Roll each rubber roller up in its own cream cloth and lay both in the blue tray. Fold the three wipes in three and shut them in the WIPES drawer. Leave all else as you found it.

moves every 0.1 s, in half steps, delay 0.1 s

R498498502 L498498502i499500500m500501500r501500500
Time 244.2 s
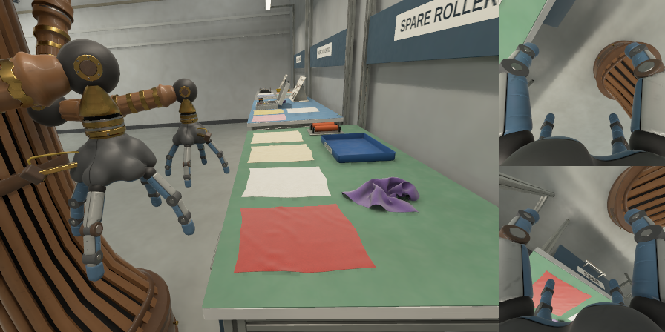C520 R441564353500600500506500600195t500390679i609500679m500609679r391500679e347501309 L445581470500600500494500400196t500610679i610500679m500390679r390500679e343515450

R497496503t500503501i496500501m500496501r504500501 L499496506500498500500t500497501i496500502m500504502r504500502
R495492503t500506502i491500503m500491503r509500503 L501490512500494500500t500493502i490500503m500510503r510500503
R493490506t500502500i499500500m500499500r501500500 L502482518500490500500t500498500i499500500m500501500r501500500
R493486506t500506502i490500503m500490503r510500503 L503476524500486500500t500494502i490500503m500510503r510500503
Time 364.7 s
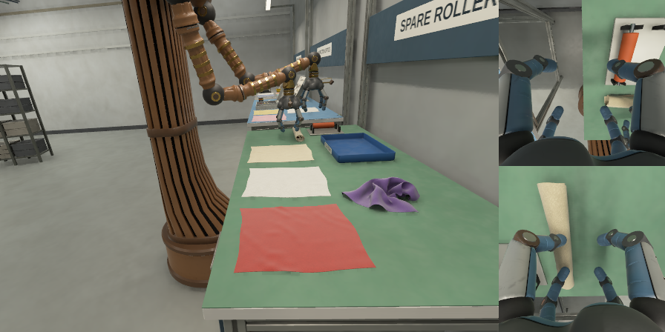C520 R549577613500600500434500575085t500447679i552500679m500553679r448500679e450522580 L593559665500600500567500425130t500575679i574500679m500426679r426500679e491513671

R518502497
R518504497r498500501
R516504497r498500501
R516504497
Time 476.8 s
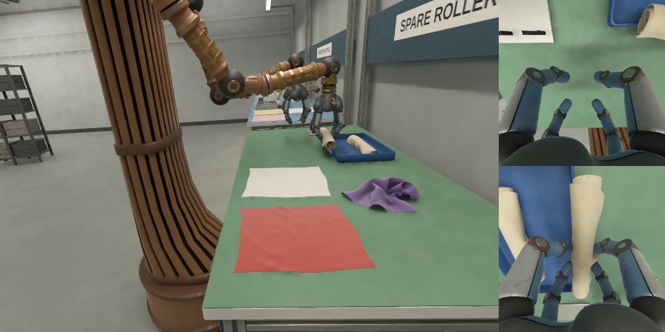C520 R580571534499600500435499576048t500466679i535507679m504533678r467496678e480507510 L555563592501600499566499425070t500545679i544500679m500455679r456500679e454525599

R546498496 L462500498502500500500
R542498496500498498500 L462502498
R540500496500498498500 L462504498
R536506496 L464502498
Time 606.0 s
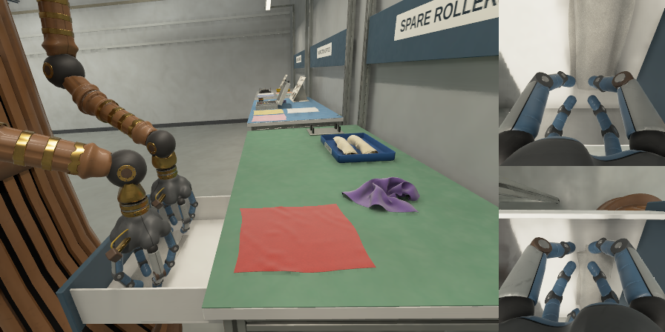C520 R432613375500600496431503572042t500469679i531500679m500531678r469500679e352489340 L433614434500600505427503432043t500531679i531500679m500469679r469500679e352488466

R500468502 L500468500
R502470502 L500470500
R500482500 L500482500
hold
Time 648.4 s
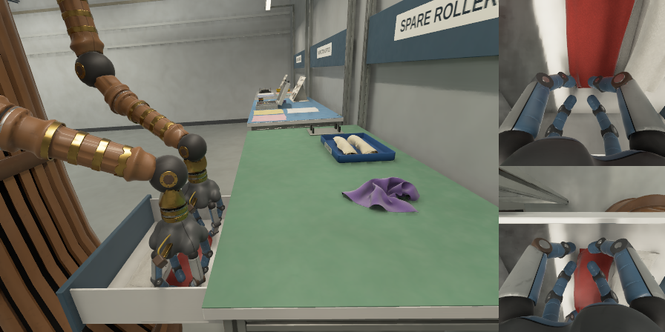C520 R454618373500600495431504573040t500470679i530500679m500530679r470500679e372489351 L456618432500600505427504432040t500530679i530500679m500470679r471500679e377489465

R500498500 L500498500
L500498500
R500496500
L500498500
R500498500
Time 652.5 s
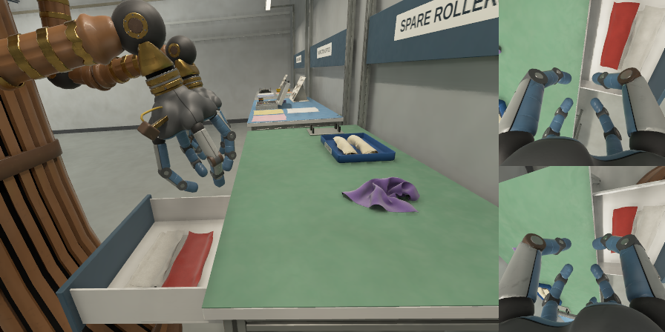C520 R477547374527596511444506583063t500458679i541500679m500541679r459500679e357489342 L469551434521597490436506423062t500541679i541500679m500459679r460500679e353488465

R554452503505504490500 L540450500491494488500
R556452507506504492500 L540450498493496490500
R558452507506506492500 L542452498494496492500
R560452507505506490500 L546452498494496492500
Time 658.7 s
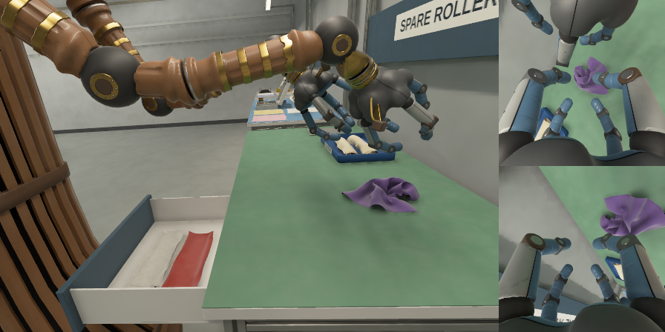C520 R590538398569568524468500595064t500458679i542500679m500542679r458500679e436498377 L564538423564571470457500410064t500542679i542500679m500458679r458500679e421517470

R496540498e506536498 L498540498e506538500
R498540498e508534498 L496538498e506538500
R498540498e508534500 L496538498e506538502
R498536500e506536500 L498538500e508538502
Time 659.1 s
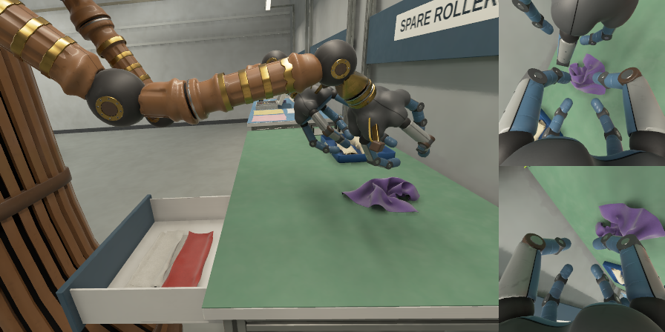C520 R590548398569568524468500595064t500458679i542500679m500542679r458500679e436507377 L564547423564571470457500410064t500542679i542500679m500458679r458500679e421526470

R496538500e506536500 L498538500e508538500
R496540498e506536498 L498540498e506538500
R498536498e508534500 L498536498e508536500
R498526498e508534502 L498528500e510536499
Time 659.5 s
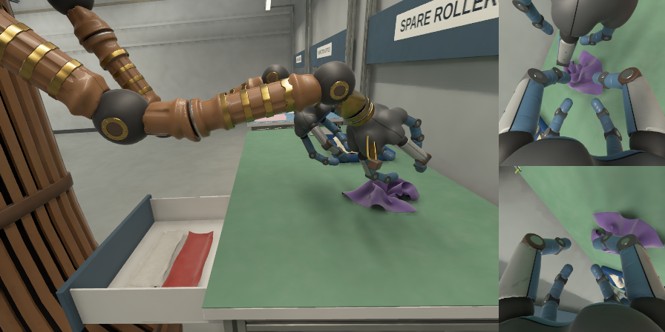C520 R589557398569568524468500595064t500458679i542500679m500542679r458500679e436516377 L564556423564571470457500410064t500542679i542500679m500458679r458500679e421535470

R498516500e508524500 L498518500e508526500
R498510500e508508500 L498508498e508512500
R498502498 L498500498
hold
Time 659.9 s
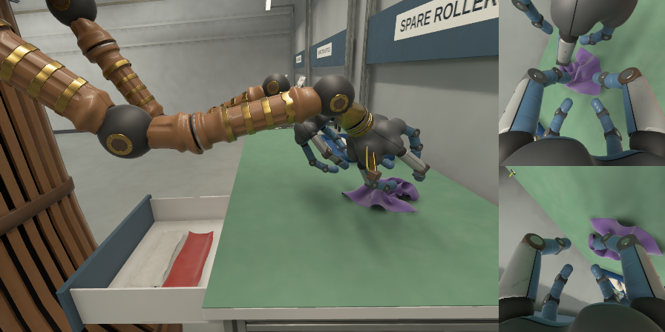C520 R590561398569568524468500595064t500458679i542500679m500542679r458500679e436523377 L564561423564571470457500410064t500542679i542500679m500458679r458500679e421542470

hold
hold
R502502500 L502504498
R508506502 L508508496
R514510503 L512512493
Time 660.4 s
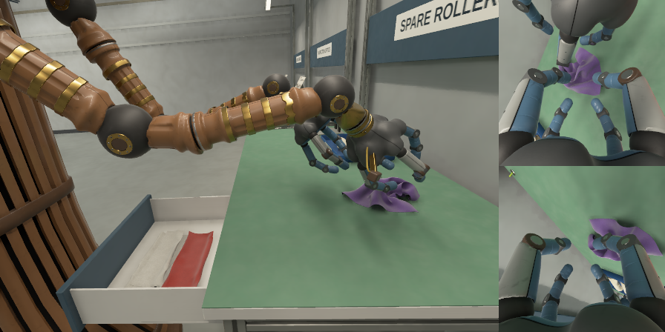C520 R590562398569568524468500595064t500458679i542500679m500542679r458500679e437522377 L564562423564571470457500410064t500542679i542500679m500458679r458500679e422541470

R518514505 L514516493
R518516505 L514520491
R518518503 L514518491
R516518503 L514518491
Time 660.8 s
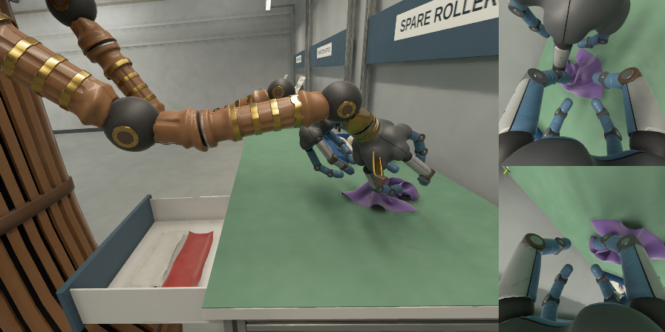C520 R594565399569569524468500595064t500458679i542500679m500542679r458500679e441519377 L568565422564571470457500410064t500542679i542500679m500458679r458500679e424540469

R514518503 L514520493
R514520503500502498500 L512522493
R512518503 L510522493
R510522505 L508524494
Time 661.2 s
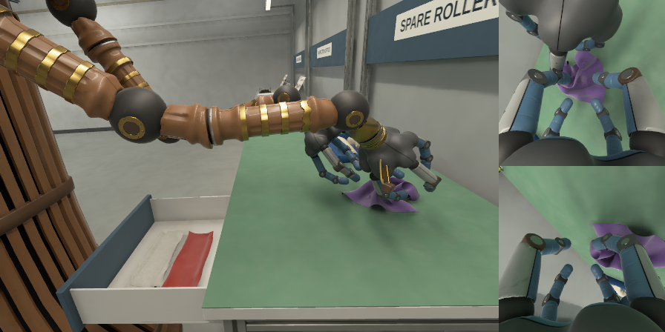C520 R599570400569568523468500595063t500458679i542500679m500541679r458500679e445514376 L571570421564571470457500409064t500542679i541498679m500458679r458500679e426539469

R508520506m500501500 L510522491502502500500i502503501
R506520506m500502500 L508522492i502505501
R504520504 L506522492i503506501
R502516506 L504518492i504507501
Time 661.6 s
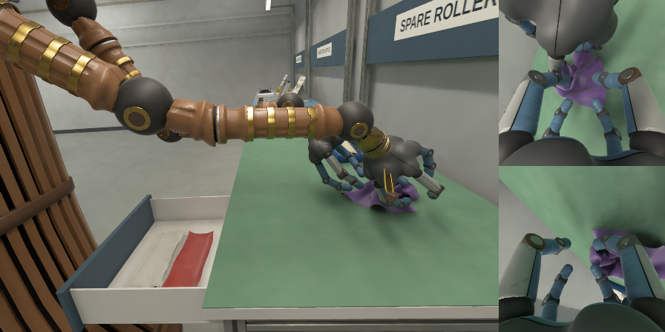C520 R602575401569568524468500595062t500458679i542500679m500540679r458500679e449510374 L573576420564570469457499410064t500542679i539496678m500458679r458500679e427538468

R498512506m500504500 L504512492i505507501
R494504504 L502506492i505508501
R492500504498502500500m500505500 Li506508501
Rm500506501 Li507508502
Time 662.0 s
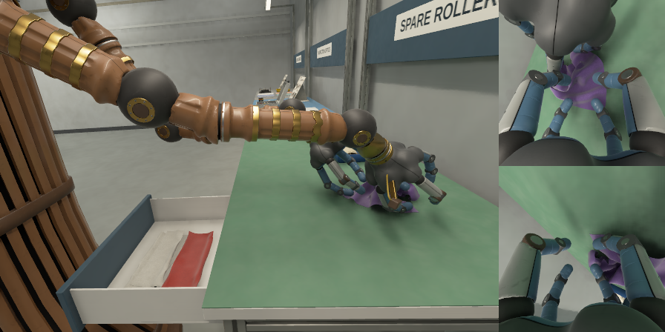C520 R603578401569568524468499595061t500458679i542500679m500539678r458500679e452507373 L574579420564570469458499409064t500542679i539497678m500458679r458500679e428538468

Rm500506501 Li508509502
Rm500506501
R492500504m500506501 Li509510502
R492502504m500507501
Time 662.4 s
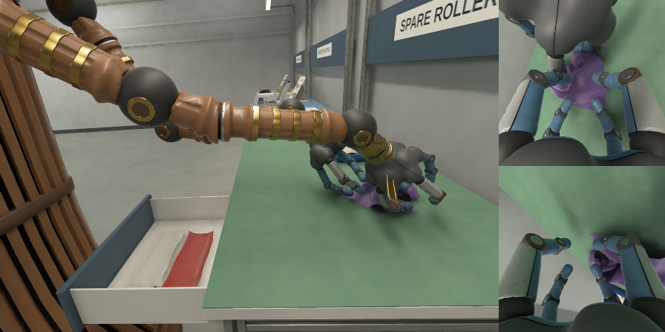C520 R603579401569568524468499595063t500458679i541500679m500540678r458500679e452506373 L574579420564570469458499409064t500542679i539498678m500458679r458500679e428538468

R492506504 L499500490i509510502
R492506506i502499501 L499502490i510509502
R492506506 Li510509502
hold
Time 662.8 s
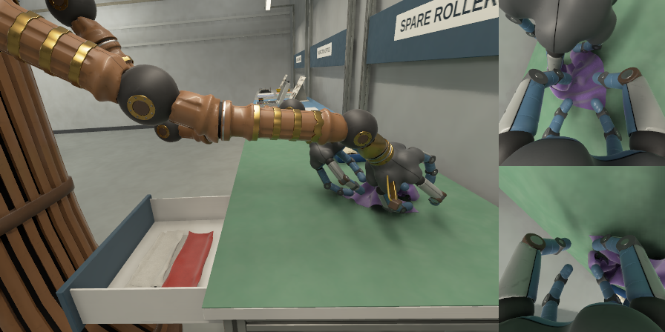C520 R603579400569568524468499595064t500458679i540501678m500542679r458500679e453506373 L574579420564570469458499409064t500542679i540500679m500458679r459500678e428538468

Ri504499501 Li510509502r498500501
Ri505498501m501505501 L499502490i511509502
Lr497500501
Ri506498502
hold
Ri506498502 Lr496500501
Ri506498501m500504500 Lr495500501
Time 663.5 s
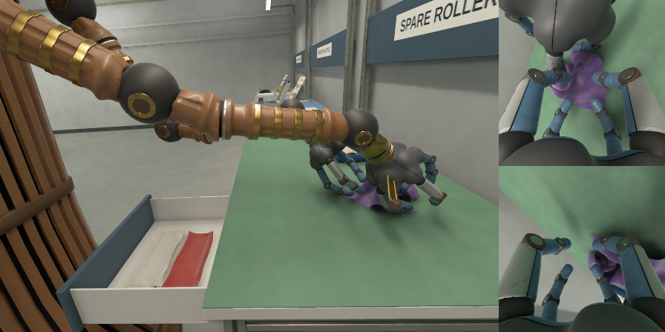C520 R603579400569569524468499595065t500458679i540501679m500543679r458500679e453505372 L574579420564570470458499409064t500542679i541500679m500458679r460500678e428538468

R490506505i506497501m500503500 L498502492
R490506501 L494502494
R488504495i507497501 L492502496r494499502
R486504491i508497502 L490502501
R485506489 L486500505i507504501r492499502
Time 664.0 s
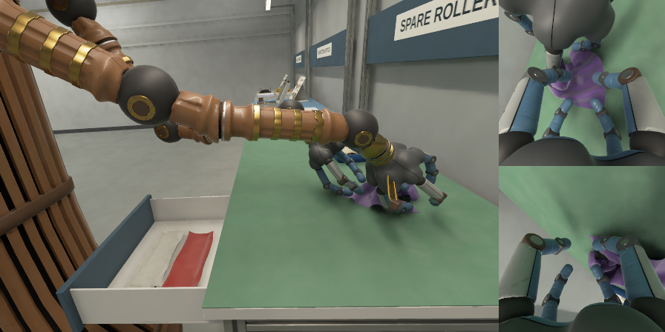C520 R603579400569569524468499595065t500458679i540500679m500543679r458500679e452506372 L574579420564570469458499409064t500542679i544504680m500458679r461500678e427538468

R485504487i508498502m501501500 L484500507i505503501
R483504485i509497502m501499500 L484502509i500497500r492500502
R481504483i509497502m500497500 L482504509i493493499
R481504483i510498502 L478502507i492492498r492500501
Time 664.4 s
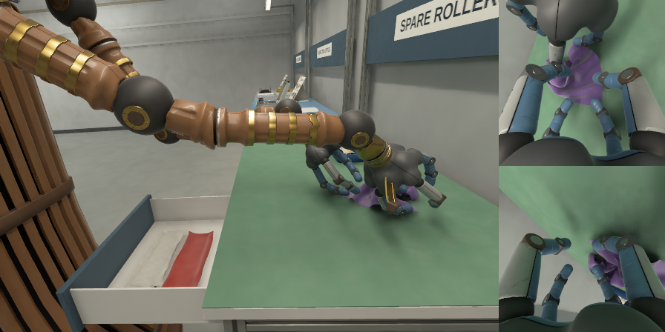C520 R601579397569568523469500595067t500458679i540500679m501545679r458500679e449511373 L571579422564571469457500410064t500542679i550508681m500458679r460500679e425540469

R479506485 L476502507
R473506487 L474502505
R467506490i510498502 L472502505r492500501
R463506490i511499502m500499500 L470502506
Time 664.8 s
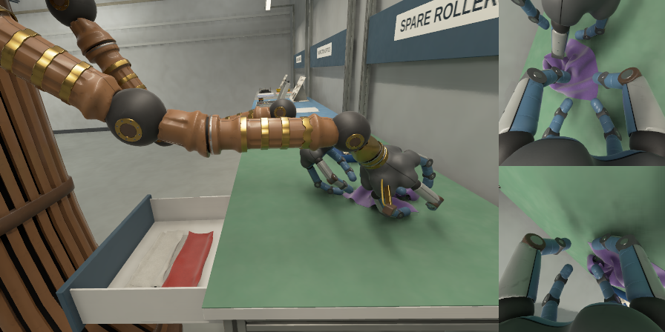C520 R597579395570568523469500595065t500458679i540499679m500542679r458500679e444516372 L567579423564571470457500410064t500542679i543500679m500458679r459499679e421542469

R460506492 L468504506
R458506492i511501502 L468502504r493501502
R456506492 L468502504
R454506494i511502502 L468504502
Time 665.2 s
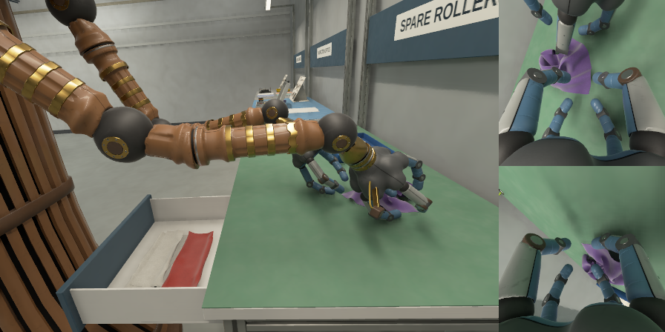C520 R590579393570568523469500595064t500458679i541498679m500542679r458500679e436524372 L561579424564571470457500410064t500542679i542500679m500458679r458499679e415545469

R454508494 L468502502r493502501
R454508492i511503502 L468502502r494502501
R454506492 L470502502
R456506492 L470504502
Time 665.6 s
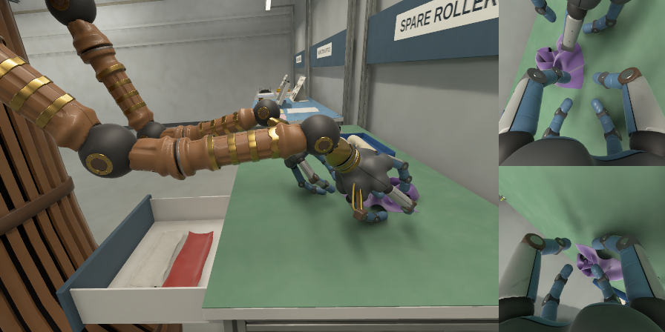C520 R583579392570568522469501595064t500458679i541499679m500542679r458500679e427532372 L556579424564571470457500410064t500542679i542500679m500458679r457499679e410547469

R458508492i512502502 L470502502
R456508492 L472502501
R453506490 L472504501r495502501
R453506490 L472502499
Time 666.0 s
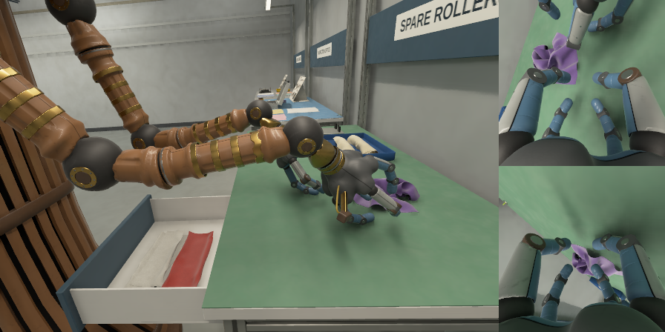C520 R573579390570568523469501595064t500458679i541500679m500542679r458500679e419537370 L550579425564571470457500410064t500542679i542500679m500458679r457500679e404549469

R455506490 L472502499
R453508490 L472502499
R456506492 L474502499r495501501
R470506494 L482502499
